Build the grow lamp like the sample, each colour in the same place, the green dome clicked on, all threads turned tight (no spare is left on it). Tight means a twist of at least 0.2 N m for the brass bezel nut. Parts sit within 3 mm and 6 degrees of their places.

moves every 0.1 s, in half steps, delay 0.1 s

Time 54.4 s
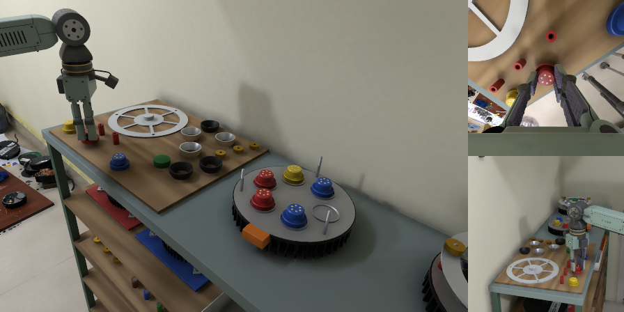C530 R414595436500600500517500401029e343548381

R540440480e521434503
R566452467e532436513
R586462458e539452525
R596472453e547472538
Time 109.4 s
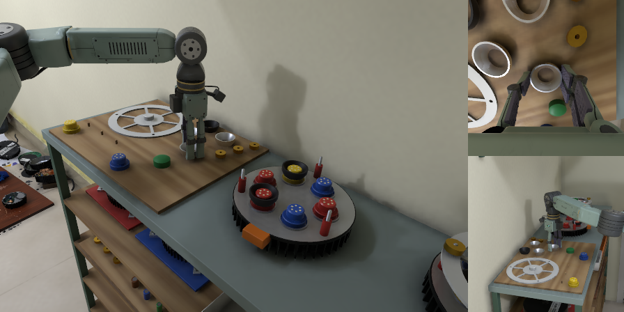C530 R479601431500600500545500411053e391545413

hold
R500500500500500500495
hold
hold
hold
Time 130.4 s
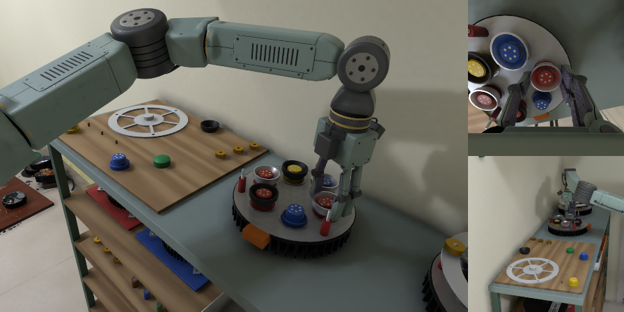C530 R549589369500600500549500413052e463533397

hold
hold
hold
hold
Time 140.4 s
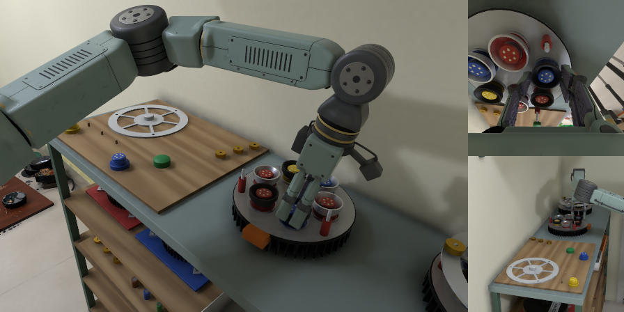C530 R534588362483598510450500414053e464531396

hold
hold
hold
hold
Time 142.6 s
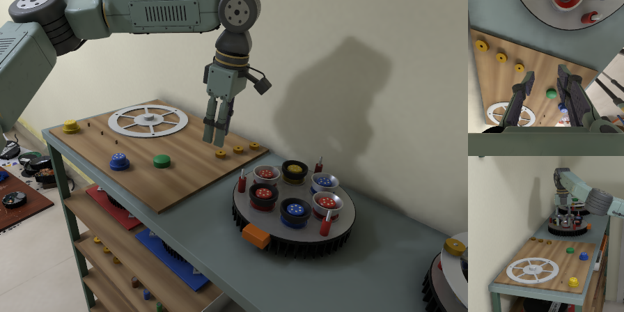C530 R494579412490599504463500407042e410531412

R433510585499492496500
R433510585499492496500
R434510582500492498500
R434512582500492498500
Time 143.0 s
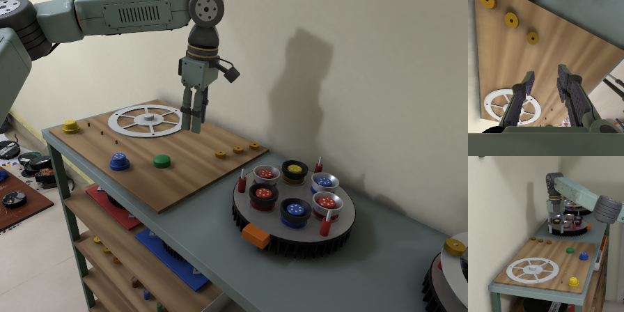C530 R481580428492600502468500405042e399534412

R433514585500494498500
R433514585499494496500
R433514585501492496500
R434514582501492496500
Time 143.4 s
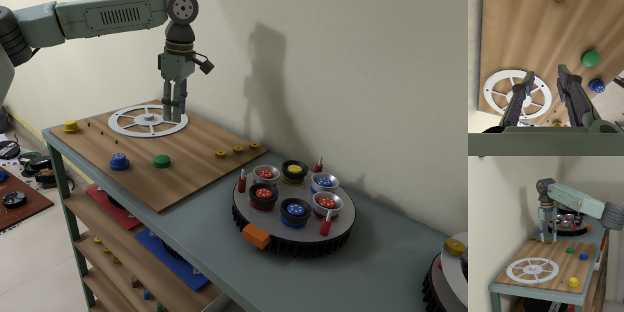C530 R465584448495600501474500403042e387539410

R433516585500492498500
R434516584500494498500
R433518585501492496500
R435520580501492496500
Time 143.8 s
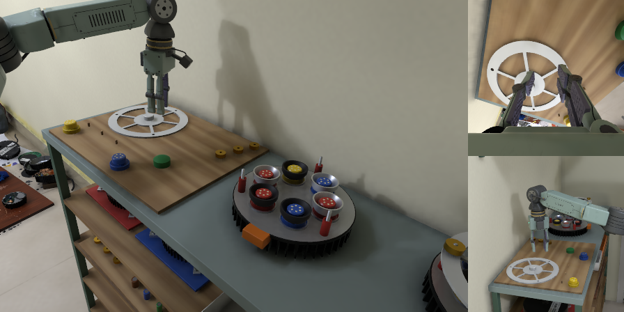C530 R451587466498600500479499402042e383542410

R447522567501492498500
R465520548501494498500
R484514525
hold
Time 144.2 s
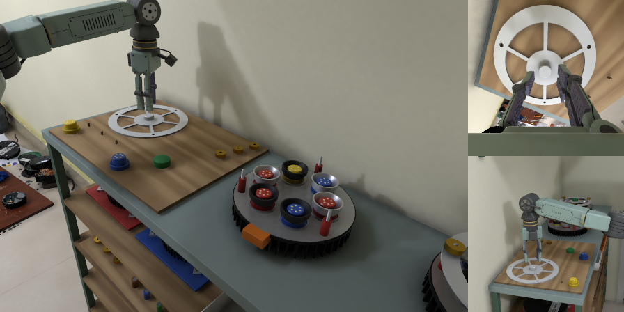C530 R442591476500600499484499401042e383545410

hold
hold
R500512498
R499526496
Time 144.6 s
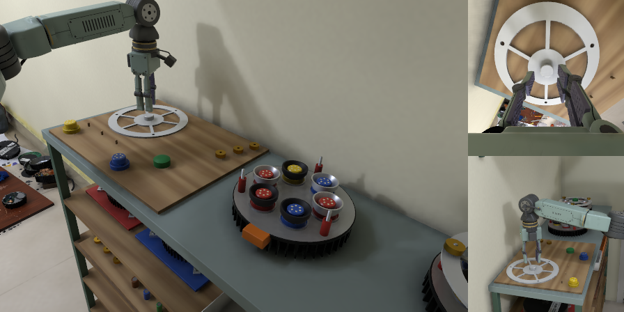C530 R442591476500600500483500401042e383545410

R500536498
R500536500
R500528500
R500518498
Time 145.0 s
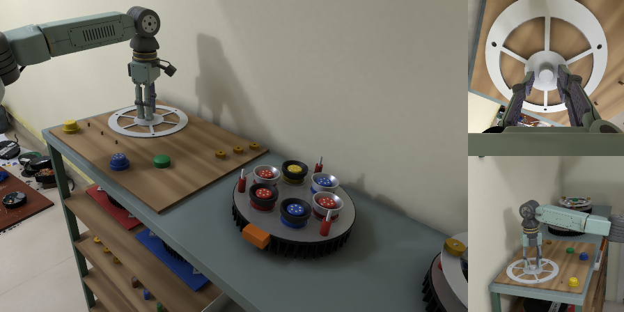C530 R442598476500600500483500401042e382548410

hold
R500502500
hold
R500500500500500500479
hold
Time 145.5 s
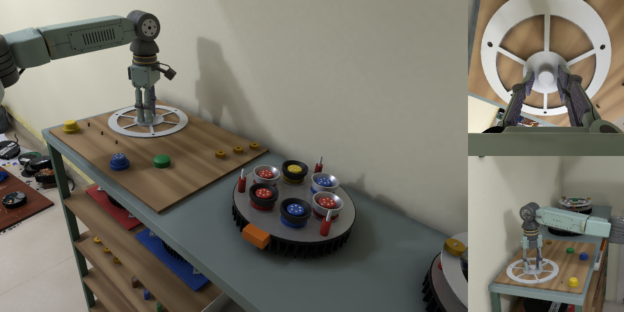C530 R442600476500600500483500401042e381549410

hold
hold
hold
hold
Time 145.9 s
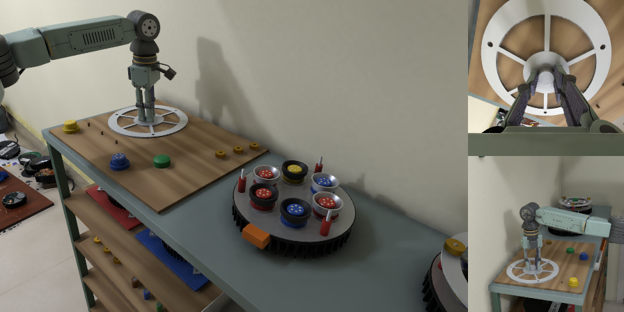C530 R442600476500600500483500401029e381549410

hold
R500500500500500500490
hold
hold
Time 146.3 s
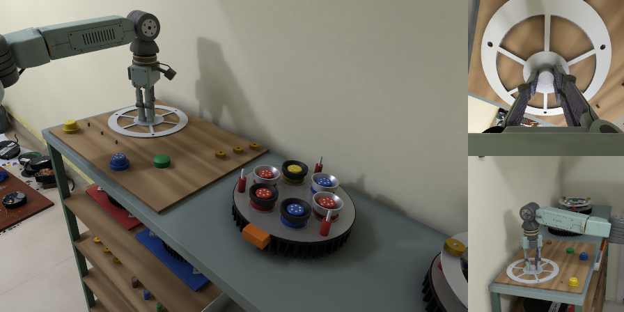C530 R442600476500600500483500401028e381549410

hold
hold
R504472499
R508446492
R530432470
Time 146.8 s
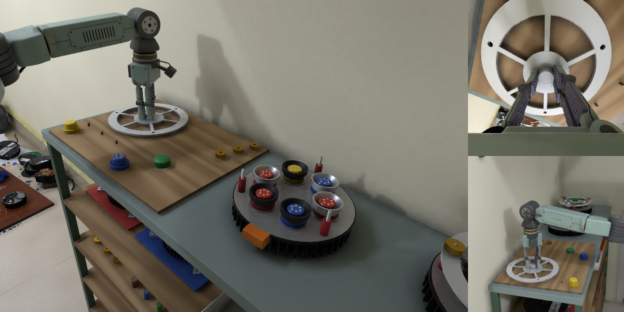C530 R443596476500600500483500401028e381548410

R550436446500498500500
R567444430
R570458425
R574468424
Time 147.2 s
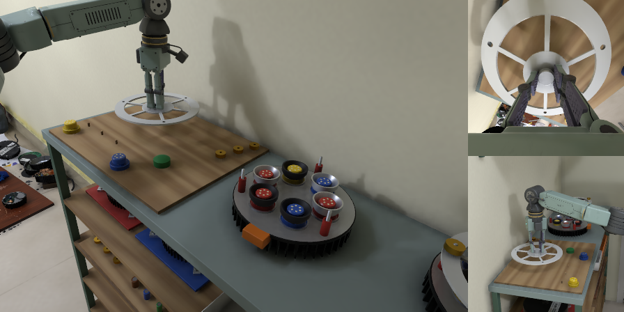C530 R453584464500600501484501401028e383541409

R577474421e529492507
R577478421500498498500e531490507
R577482419e534486506
R577482419
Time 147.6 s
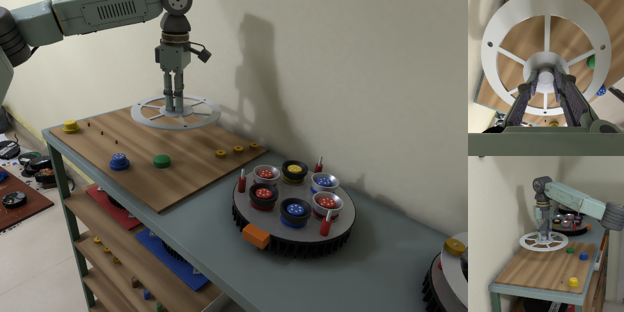C530 R470579448500600501485501401028e389538410

R579484419498500500500
R579486419
R577488419
R577488419
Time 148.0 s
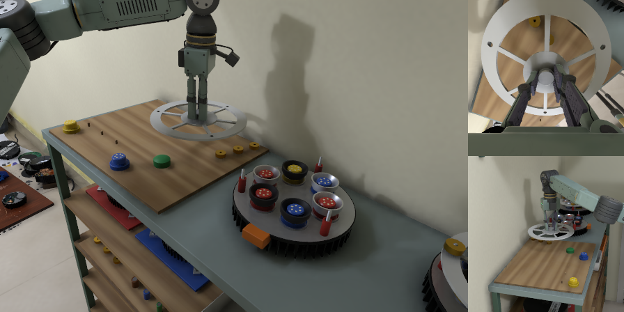C530 R488576428499600500486500401028e402533412

R577490419500498498500
R579492419
R579494420
R579494419
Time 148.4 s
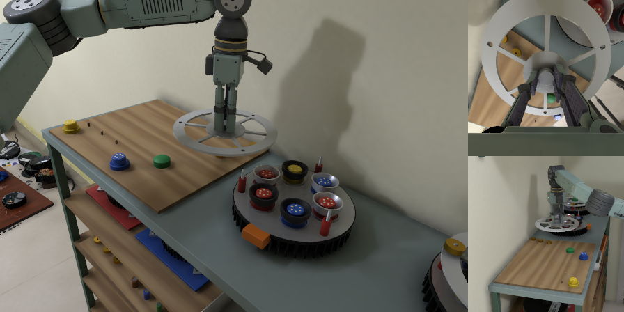C530 R503574413500600500487500401028e412531412

R577496419500498500500
R577496419
R575498421
R577502419
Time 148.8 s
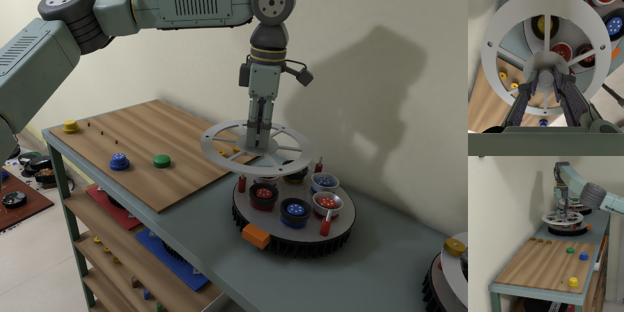C530 R519573396499600500488500401028e429528409

R575504421
R562508435
R548512451500498498500
R523508476
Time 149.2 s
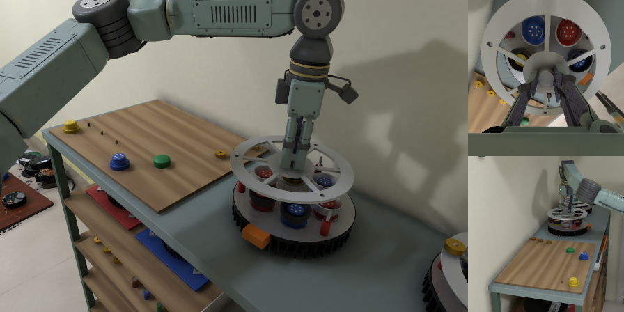C530 R534575381499600500488500401028e446527404

R506502492
hold
hold
hold
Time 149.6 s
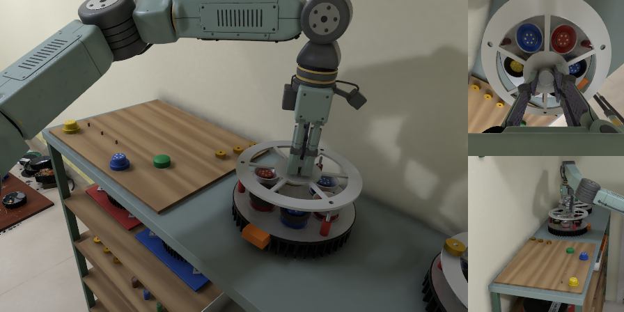C530 R535576379500600500488500401028e449527403

R502504501
R502508501
R502510501
R500510500
R500510500
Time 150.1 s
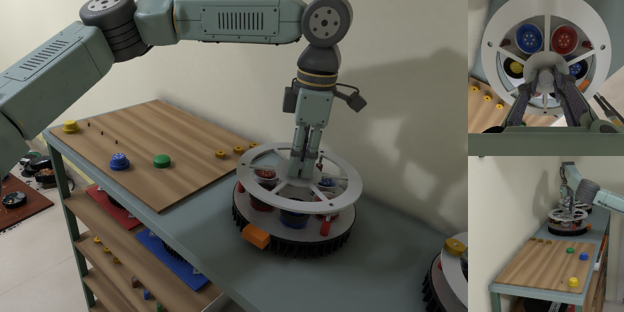C530 R536578379500600500488500401028e449528403

R500512500
R500510500
R500510500
R500510500
